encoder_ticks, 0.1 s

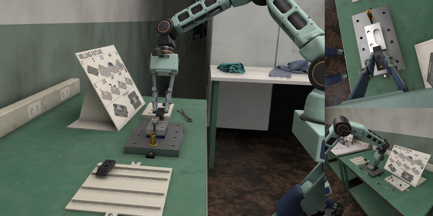R joints 44 42 36 87 3 64 74, 549 -67 95, 0 45 -89, 100 0 0, 26. Torso joints 321. Base. Camera 413 1092 387, 11 -96 -25, -99 -12 3
2551,2527,2457,3036,2081,2778,2891,26,321,0,0,2048

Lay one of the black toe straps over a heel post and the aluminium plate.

2550,2532,2455,3039,2080,2771,2889,15,321,0,0,2048
